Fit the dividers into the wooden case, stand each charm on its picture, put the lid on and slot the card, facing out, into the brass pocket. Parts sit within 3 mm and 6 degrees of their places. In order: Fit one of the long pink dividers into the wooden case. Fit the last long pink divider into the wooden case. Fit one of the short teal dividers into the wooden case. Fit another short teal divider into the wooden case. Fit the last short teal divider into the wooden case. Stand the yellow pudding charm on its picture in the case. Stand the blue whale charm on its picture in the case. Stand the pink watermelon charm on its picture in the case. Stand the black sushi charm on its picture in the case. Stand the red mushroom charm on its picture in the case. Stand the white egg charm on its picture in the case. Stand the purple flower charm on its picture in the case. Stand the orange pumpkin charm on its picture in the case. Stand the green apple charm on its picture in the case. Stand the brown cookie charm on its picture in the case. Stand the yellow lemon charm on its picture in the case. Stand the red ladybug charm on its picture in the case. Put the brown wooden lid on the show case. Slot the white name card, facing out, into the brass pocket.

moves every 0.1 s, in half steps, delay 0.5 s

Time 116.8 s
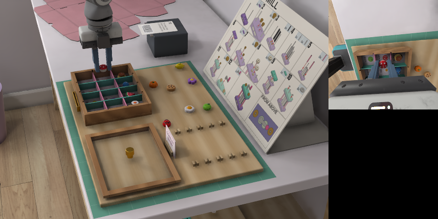C534 R453679575500600500596500529023e407553531

hold
R498514500
R498528500
R498534498
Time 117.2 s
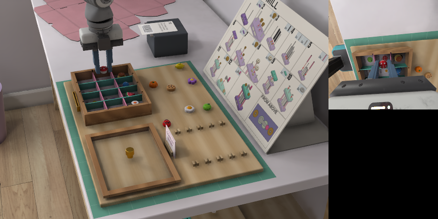C534 R453680575500600500596500529023e407554532

R500528498
R500518500
R500510500
R500504500
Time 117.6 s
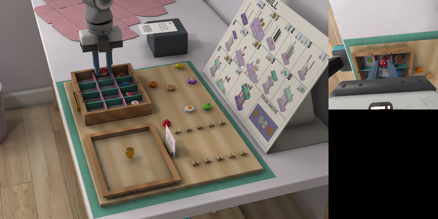C534 R453682575500600500596500529023e408554532

hold
hold
R500502500500502500510
R500502500500502500503
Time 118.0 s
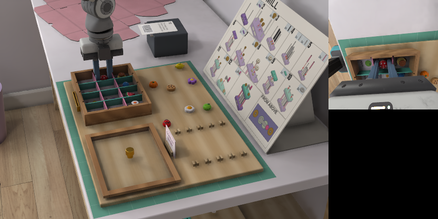C534 R453687575500600500596500529023e410557534

hold
hold
hold
R500498500
hold
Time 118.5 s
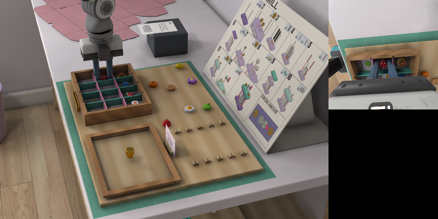C534 R453688575500600500596500529023e410558534

hold
hold
R500484500
R500466500
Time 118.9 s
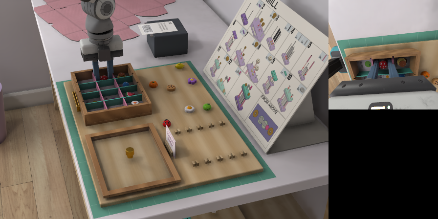C534 R453688575500600500596500529026e410558534

R500454498
R504454496
R522470488
R542488477500500500513
R567500461
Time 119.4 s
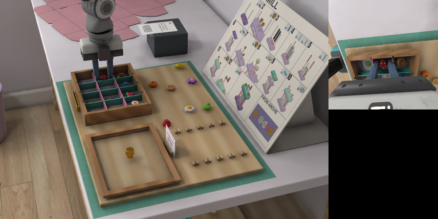C534 R453687575500600500596500529026e410557534

R587502449
R597500441
R599500441
R599500441
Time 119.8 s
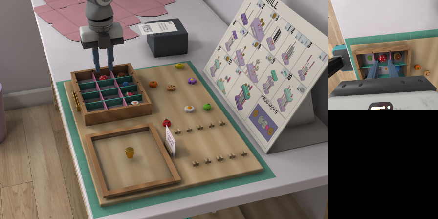C534 R455678574500600500596500529026e407553530

R599500441
R599500441
R597500441
R593502445
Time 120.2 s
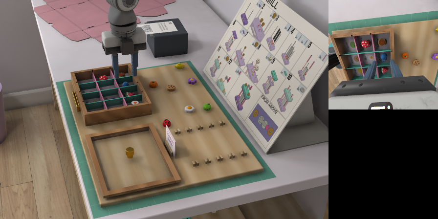C534 R470678565500600500596500529039e416557525

R583504451
R558514465
R534522478
R514520492
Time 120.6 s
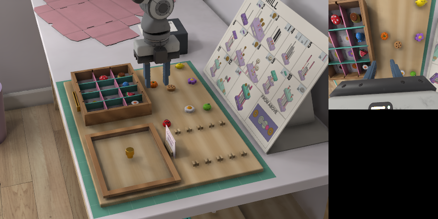C534 R491678553500600500596500529039e428564519

R504514498
hold
R500502500
hold
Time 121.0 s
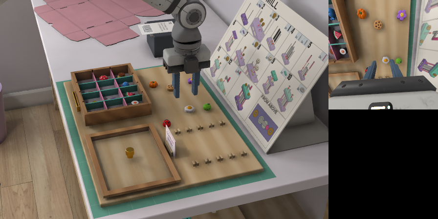C534 R510679542500600500596500529039e437573514

hold
hold
R498510500
R498524500
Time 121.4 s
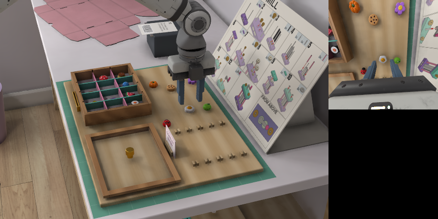C534 R513683540500600500596500529039e439576514

R500528500
R500524500
R500516500
R500508500
hold
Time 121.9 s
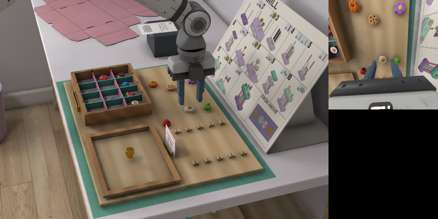C534 R514683540500600500596500529039e439576514

hold
R498500500500498500481
hold
R500500500500500500500
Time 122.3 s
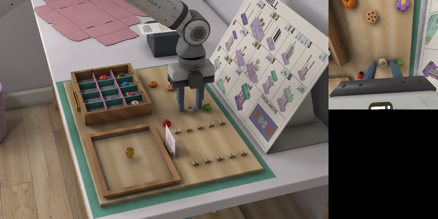C534 R513689540500600500596500529039e441579514

hold
hold
hold
hold
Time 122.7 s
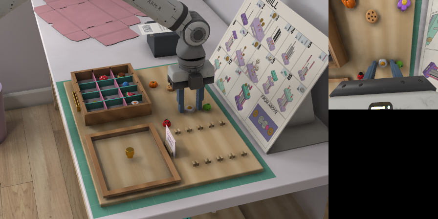C534 R513689540500600500596500529039e441579514

hold
R498486500
R494466502
R476444510
R452436519
R424456533
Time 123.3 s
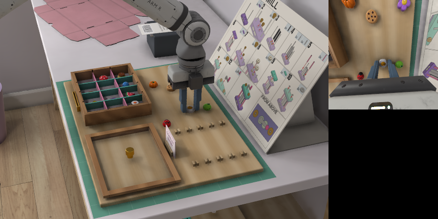C534 R513689540500600500596500529025e441579514

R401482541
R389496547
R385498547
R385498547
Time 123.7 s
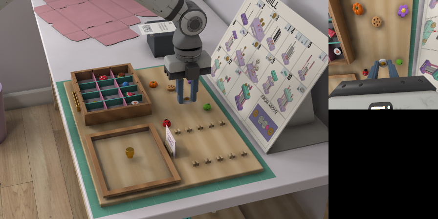C534 R510681541500600500596499529025e438574514

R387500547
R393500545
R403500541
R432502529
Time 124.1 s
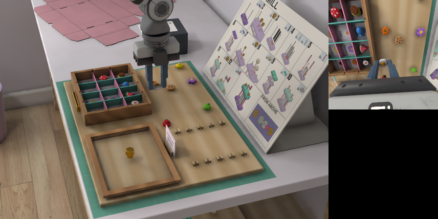C534 R488677550501600500596499529027e425561517

R462506516
R484510506
R496510502
R500508500
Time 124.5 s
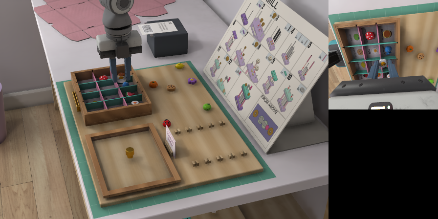C534 R467677559501600500596499529025e413553522

R500506500
R500504500
R500502500
hold
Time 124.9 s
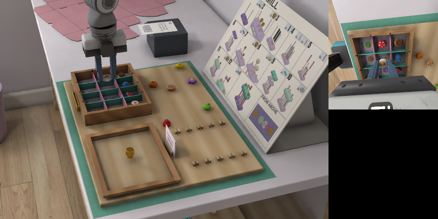C534 R457679563500600500596500529025e408551525

hold
R500502500
R500506500
R500510500
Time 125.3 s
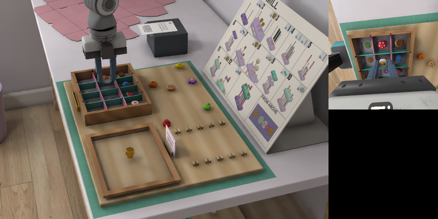C534 R457680563500600500596500529025e409551525

R500512500
R500512500
R500510500
R500510498
R500510498
R500512500
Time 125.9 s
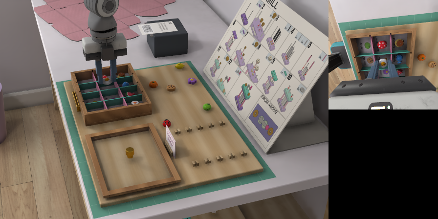C534 R457681563500600500596500529025e410552526

R500512500
R500510500
R500510500
R500508500
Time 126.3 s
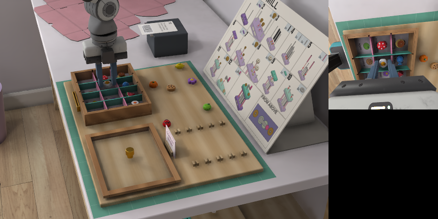C534 R457684563500600500596500529025e411553526

R500506500
hold
hold
R500502500500500500510
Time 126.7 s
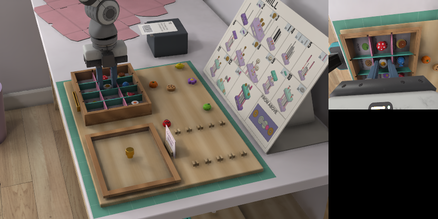C534 R457686563500600500596500529025e412555527

R500502500500500500503
hold
hold
hold
hold
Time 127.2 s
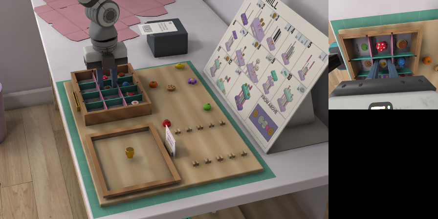C534 R457688563500600500596500529025e413555528

hold
hold
R500484500
R500468500
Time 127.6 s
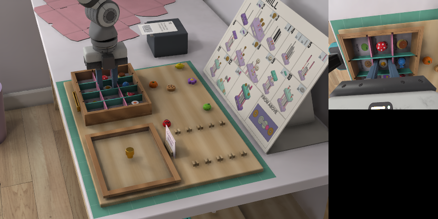C534 R457688563500600500596500529028e413556528

R500454500
R506452502
R526470506500504500500
R550490511498508500508
R582502517498512500500
R606502523500514500500
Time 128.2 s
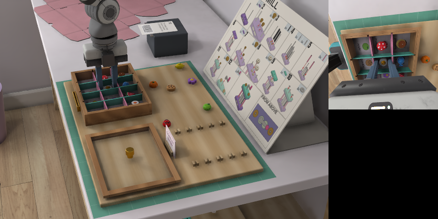C534 R457685563500600500596500529028e411554527

R618500524502516500500
R620500526500518500500
R622500526500518500500
R620502526500516498500
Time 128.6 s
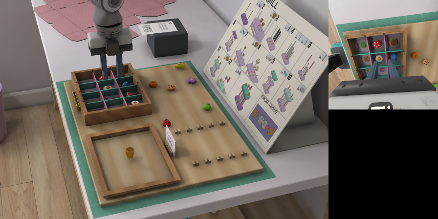C534 R463678564500600500596500526028e411553525

R614502523500516498500
R602504523500516498500
R574516517
R542524509502506498500
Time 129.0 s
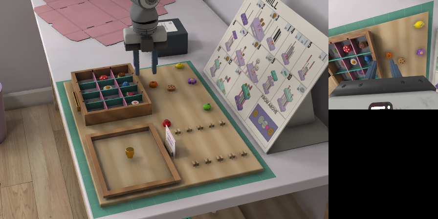C534 R487678569500600500599501515036e424566528

R518520504
R506512502
hold
R500502500
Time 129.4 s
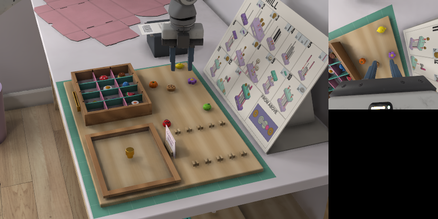C534 R511678575499600499600501502036e437586531

hold
hold
R498512502
R496524502500498500500
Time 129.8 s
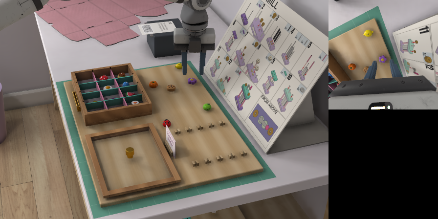C534 R517682576500600500600500500036e441594532

R496528502
R498522500
R500514500
R500510500
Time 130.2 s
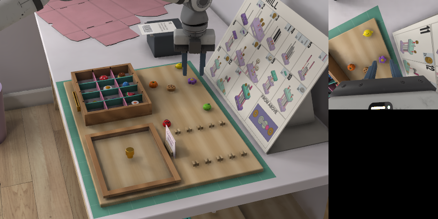C534 R517683576500600500600500500036e441594532

hold
hold
R500498500500500500482
hold
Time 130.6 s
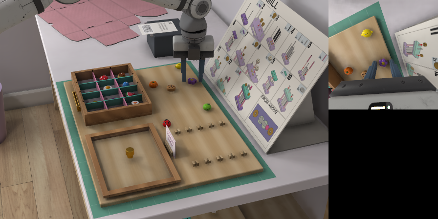C534 R517688576500600500600500501036e441597533

R500500498
hold
hold
R500500500
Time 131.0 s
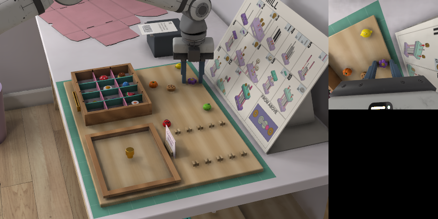C534 R517690576500600500600500501036e442597533

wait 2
R498484500
R494466498500498500500
R476448490500496500500
R454442479500494500500
R424458465500490500500
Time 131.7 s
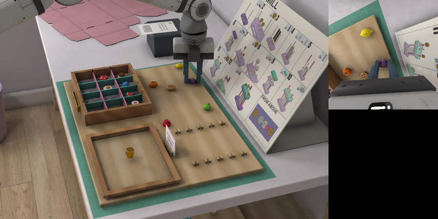C534 R517690576500600500600500501024e442597533

R401482455500486500500
R389496451498484502500
R387498449498484502500
R387500447500484502500
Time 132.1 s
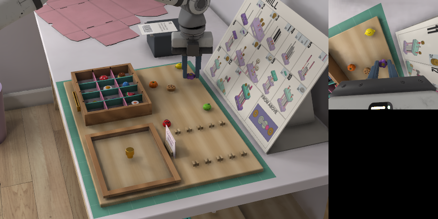C534 R516685576500600500600500502024e440591532

R387500447500484502500
R391500451500484502500
R403500457498486502500
R430500469498490502500
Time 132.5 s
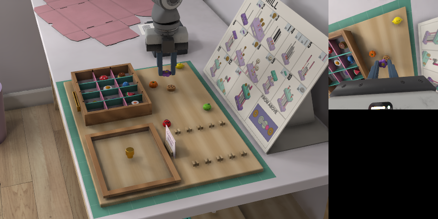C534 R495678567501600500599499512024e428569527

R460500481500494500500
R484504492
R496508498
R500510500
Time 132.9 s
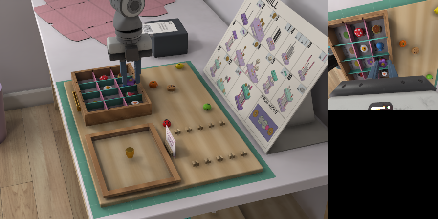C534 R471678555500600501597499524024e415554521

R502508500
hold
R500500500
hold
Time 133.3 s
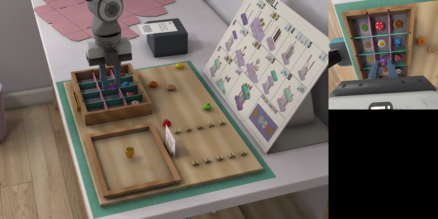C534 R461678550501600500596499528024e410549518

hold
R500514500
R502530500
R502534500
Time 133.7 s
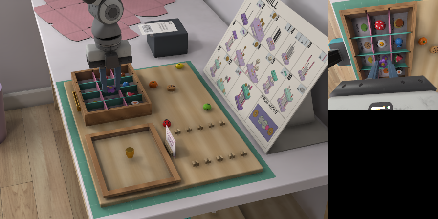C534 R461680550500600500596500528024e411550519

R500528500
R498518498
R500510500
hold
R500500500
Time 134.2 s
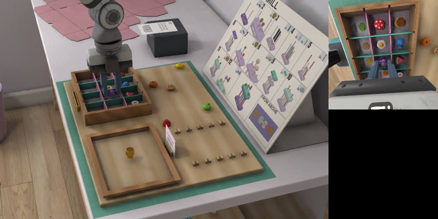C534 R461684551500600500596500528024e413552520

hold
hold
R500500500500500500510
R500500500500500500503
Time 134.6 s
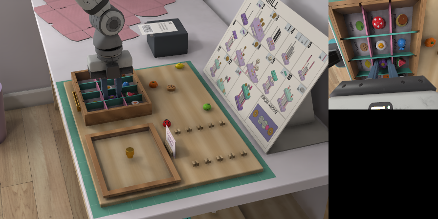C534 R461688551500600500596500528024e415554521

hold
hold
hold
hold
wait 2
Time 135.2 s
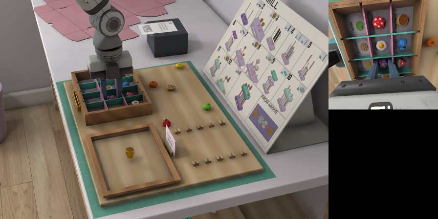C534 R461688550500600500596500528030e415554521

R500484500
R500466500
R500454500
R502454502500504500500
R516470512500520500500
R530490522498538502510
R550500537498562502500
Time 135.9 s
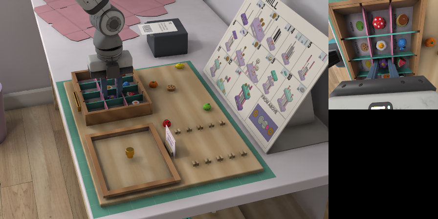C534 R461688550500600500596500528027e415553521

R563502547500582500500
R569500553500590498500
R569500553500592498500
R567502551500590498500
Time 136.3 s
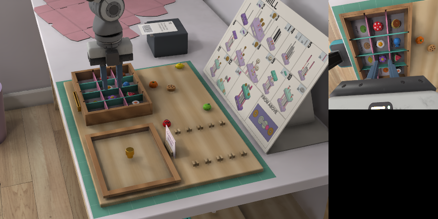C534 R462678551501600500597499525027e411550519

R561504547500580500500
R544516533500558500500
R524526518500534500500
R510522508500516498500
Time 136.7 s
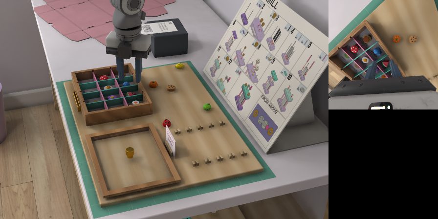C534 R475678561500600500595500468037e418557524

R502512504
hold
R500502498
hold
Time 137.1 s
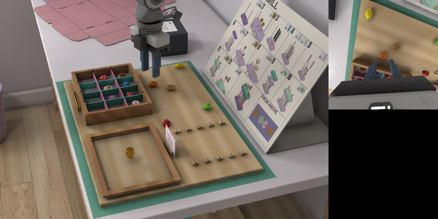C534 R488680571499600500562500421037e425567529

hold
hold
R498512498
R498524496
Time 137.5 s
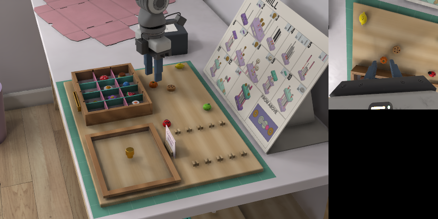C534 R489683572500600500556500417037e426570530

R500526498
R500522500
R500516500
R500510500
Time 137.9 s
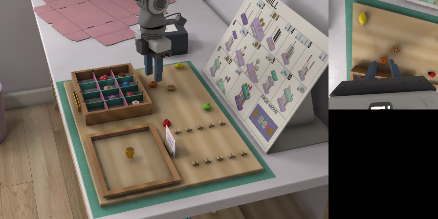C534 R489683572500600500556500417037e427570530

hold
hold
R500500500500500500482
hold
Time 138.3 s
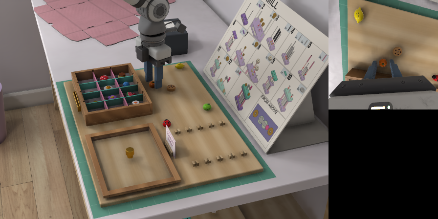C534 R489688571500600500556500417037e428572531

hold
hold
hold
hold
hold
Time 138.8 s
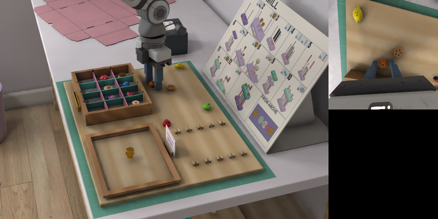C534 R489690571500600500556500417037e429573531

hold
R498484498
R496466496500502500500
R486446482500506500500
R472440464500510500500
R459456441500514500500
